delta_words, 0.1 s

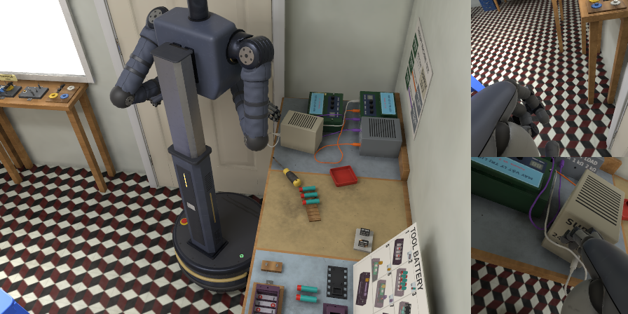R 31 1208 1568, -1 97 23, 92 10 -39, 96, tips 15 -36 106, 22 130 107, 4 130 108, -13 130 104, -31 125 83. L -464 1227 1738, -8 91 41, 98 0 19, 11, tips 17 -28 106, 18 -66 108, 7 -44 74, -10 -40 66, -21 -39 60. Base. Camera 1311, -5 68 73, 100 7 0

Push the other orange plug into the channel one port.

R right 3 down 9 near 2 tipright 1t501500500i500500500m500500500r501501500 L right 0 open 1t500500500i500500500m500500500r500500500l500500500 B500500500
